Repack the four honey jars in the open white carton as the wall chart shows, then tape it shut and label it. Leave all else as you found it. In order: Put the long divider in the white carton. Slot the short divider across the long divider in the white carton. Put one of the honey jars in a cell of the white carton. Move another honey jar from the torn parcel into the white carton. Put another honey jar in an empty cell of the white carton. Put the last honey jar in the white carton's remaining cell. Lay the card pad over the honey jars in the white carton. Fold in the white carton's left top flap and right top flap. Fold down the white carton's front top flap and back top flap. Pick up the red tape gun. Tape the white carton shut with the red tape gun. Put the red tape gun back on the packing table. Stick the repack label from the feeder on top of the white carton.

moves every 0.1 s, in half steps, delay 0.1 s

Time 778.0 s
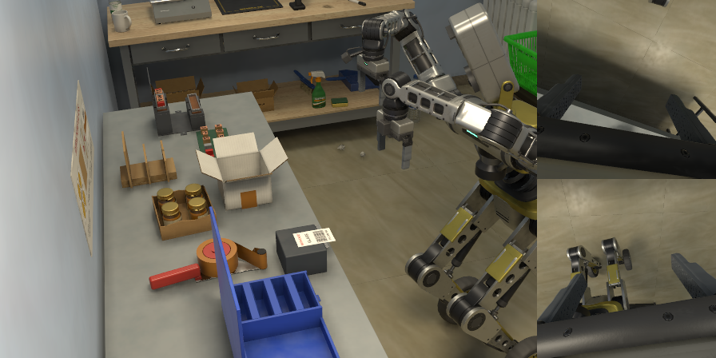C532 R569716712500600500460500592110e603679773 L574730640500600500540500408110e628686593

hold
R500494500 L500494500
R500480500e500482500 L500480500e500482500
R500464500e500464500 L500464500e500464500
R500454500e500456500 L500454500e500456500
R500454500e502456499 L500454500e501456502
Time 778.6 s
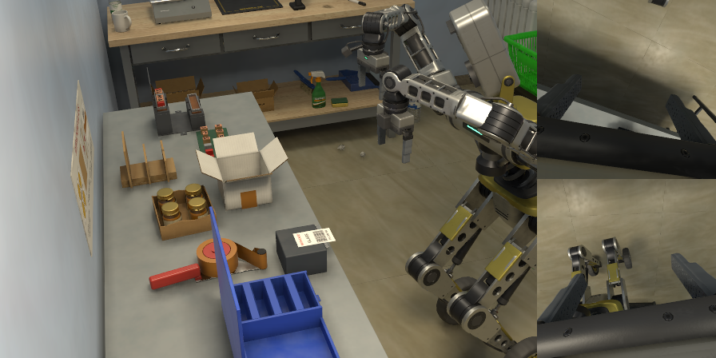C532 R569708712500600500460500592110e603673773 L574722640500600500540500408110e628680593

R500460500e500460500 L500460500e500460500
R500474500e498466504 L500474500e498466497
hold
hold
hold
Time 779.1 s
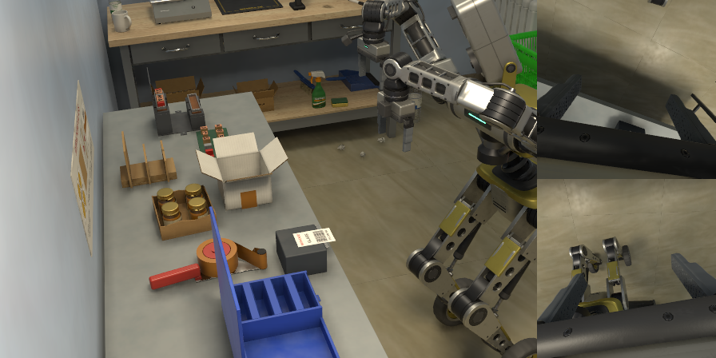C532 R569703712500600500460500592110e603666773 L574717640500600500540500408110e628673593

hold
hold
B500500498
B500500490
B500500477
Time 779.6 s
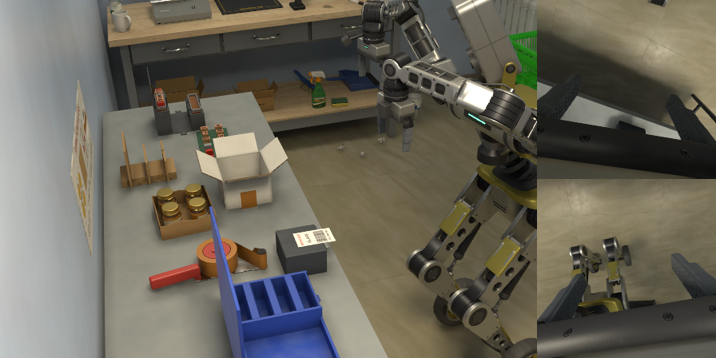C532 R570703713500600500461500592110e603666773 L574716640500600500539500408110e627673593

R501500502 B500500462
B500500450
R499500503 L499500503 B500500440
B500500433
R501500502 B500500429
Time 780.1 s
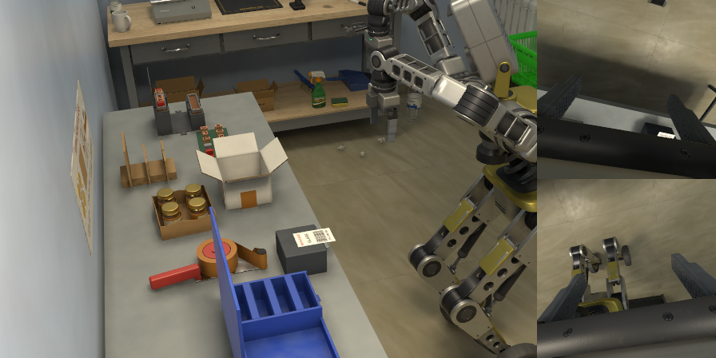C532 R577703730500600500478500597110e618666782 L568716658500600500522500403110e614673600

B500500429
B500500432
B500500438
B500500446
B500500457
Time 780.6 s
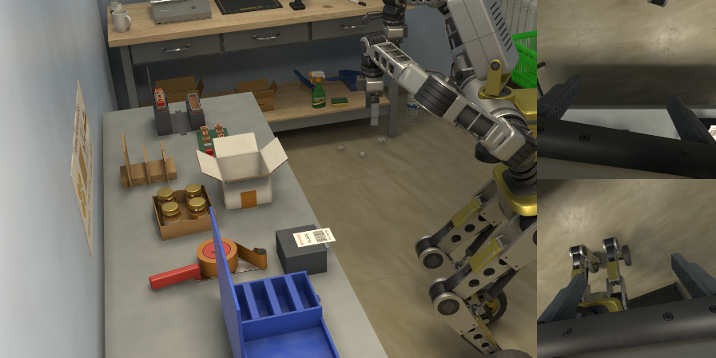C532 R592703751500600500503500600110e646666791 L565716684500600500497500400110e594673617

B500500471
R499500498 B500500486
R498500497 L500500496 B502500497
B508500504
B517500507
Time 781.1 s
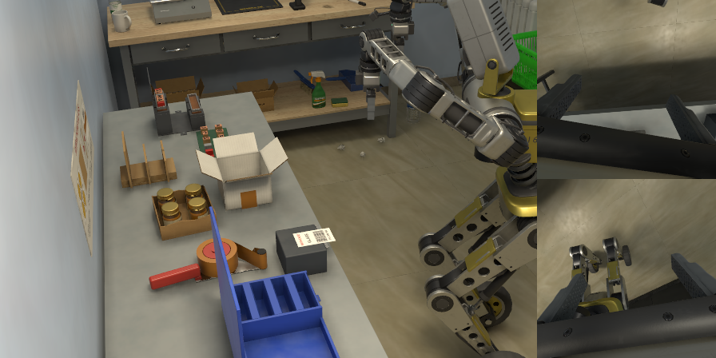C532 R596703756500600500511500599110e656666793 L565716691500600500489500401110e588673624

R497500502 B526500510
B534500512
L498500501 B541501515
B548501517
B554501519
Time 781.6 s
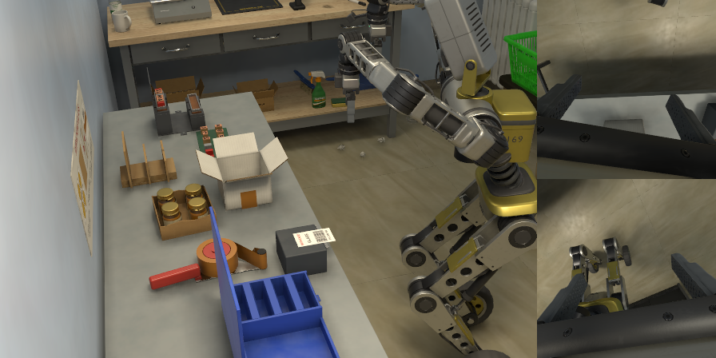C532 R575702754500600500506500600110e636666793 L547716688500600500494500400110e575673622

B558501521
R499500498 B562501523
R499500498 B565502524
B568502525
B569502526
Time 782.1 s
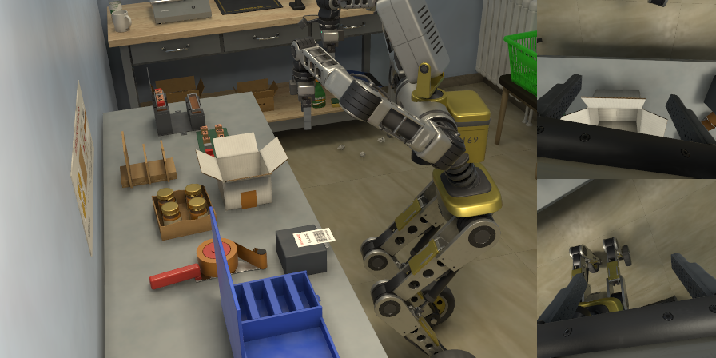C532 R535703748500600500497500600110e594666793 L513716680500600500503500400110e548673617

B568501526
B567501525
B565501523
B562502522
B558502521
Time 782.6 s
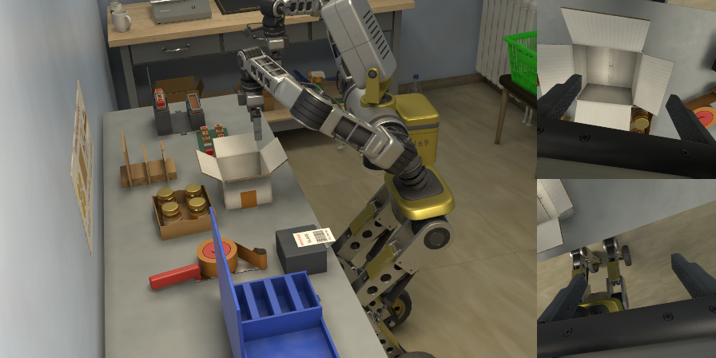C532 R492703738500600500488500599110e546666788 L476716667500600500512500401110e517673608

B553501520
B547500518
B540500515
B532501512
B524501509
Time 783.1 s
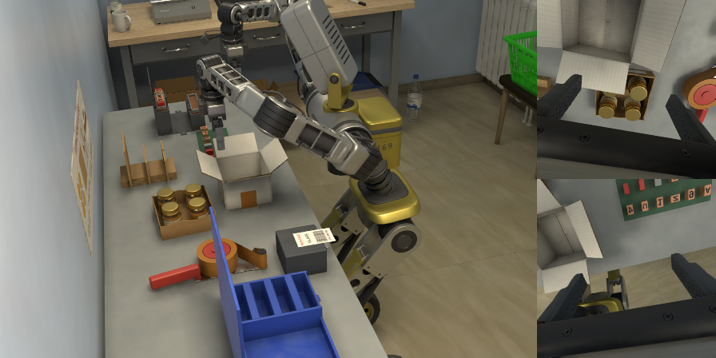C532 R460703727500600500481500598110e506666779 L450716655500600500519500402110e492673598

B517500506
B509499503
hold
hold
hold
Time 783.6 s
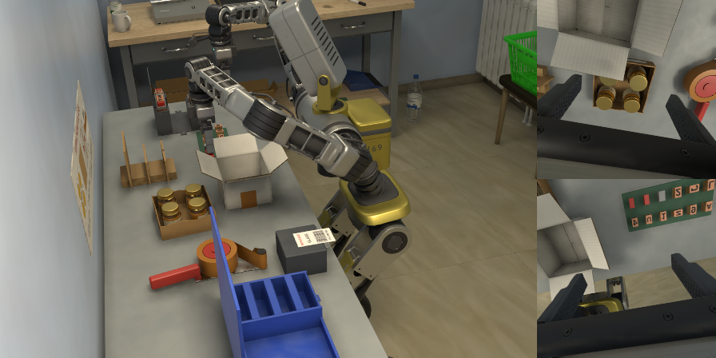C532 R455703725500600500479500598110e500666778 L445716654500600500521500402110e488673596

R500500500
hold
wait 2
L502504483500500500462
L505508460
L508516426
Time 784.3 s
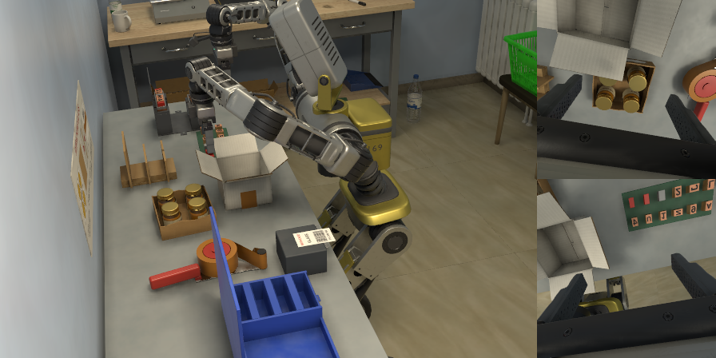C532 R455703725500600500479500598110e501666778 L446717652500600500521500402096e489673595

L512522398
L514524385e545524411
L515524383e551524417
L515524383e554530425
L513524391e551532436
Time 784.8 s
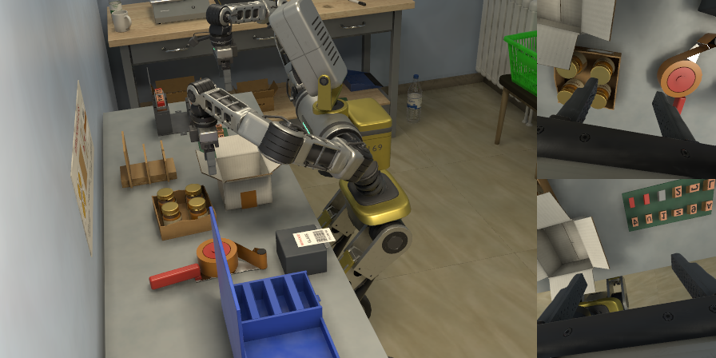C532 R455702725500600500479500598110e501666778 L449722625500600501521501402072e499679574

L511518420
L506510450
L503504477
L500502493
hold
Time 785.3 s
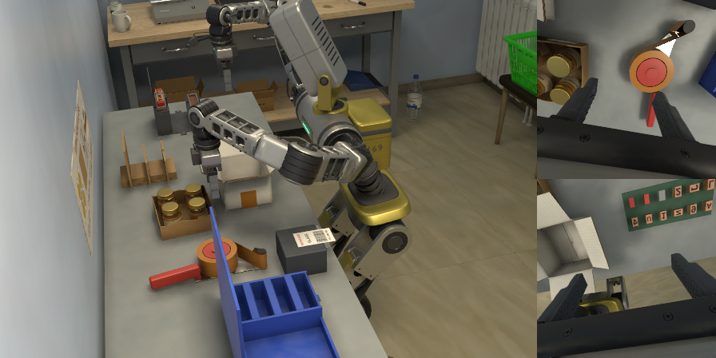C532 R455702725500600500479500598110e501666778 L451726606500600500521500402072e508685563

hold
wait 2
R500498504498502501500
R499498510498506501500
R497496515498510504500
R497494518496512505500e516504512
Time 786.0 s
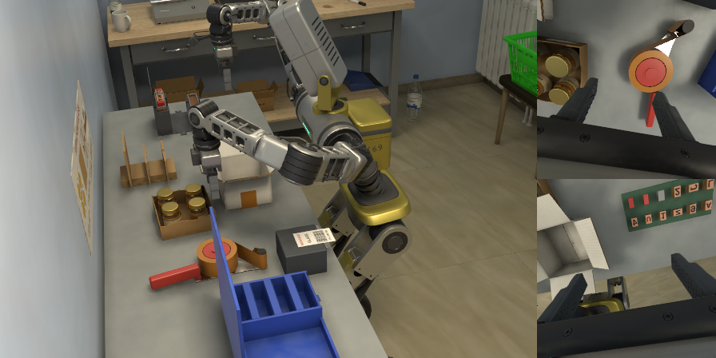C532 R455702726500600499481501598110e501667779 L451727606500600500521500402072e508685563

R498494524496512505500e521506513
R498496529494516506500e522512517
R497496532494518506500e524516521
R497494534492520507500e524518521
R496494537490522506500e527522523
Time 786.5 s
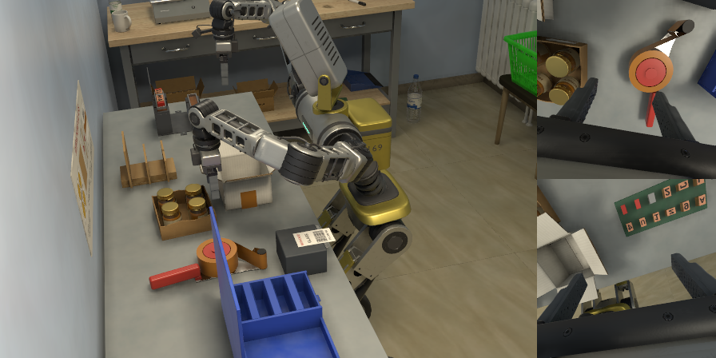C532 R455701733494600495495505600110e507670784 L451727606500600500521500402072e507685563

R496498541488524507500e528526525
R497500543488526507500e527530526
R499502542487526505500e525534527
R498504540484524505500e522538526
R498508540484524505500e521544527
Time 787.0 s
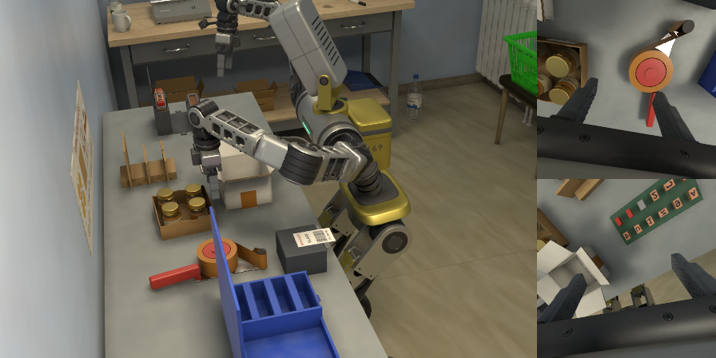C532 R454700744486598485518517597110e514678791 L451726606500600500521500402072e507685563

R497512539483524503500e517548525
R494514534481524504500e514550524
R491516528480524502500e509552523
R491520524481522499500e502552520
R487522517481518499500e494554517
